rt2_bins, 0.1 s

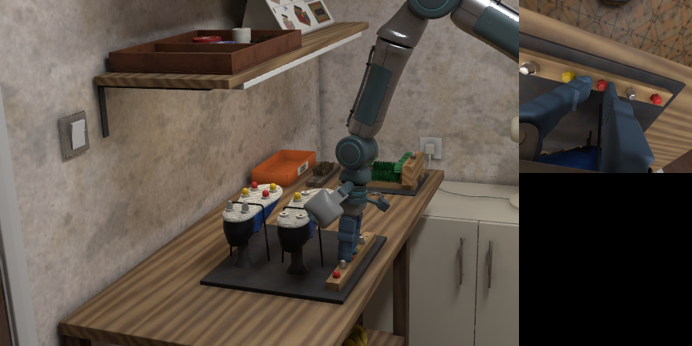R 559 -84 865, 12 3 -99, 24 97 6, 23. Camera 476 1542 1557, 16 -94 -29, -99 -15 -5

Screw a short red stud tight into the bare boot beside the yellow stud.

0 128 128 128 128 128 128 230
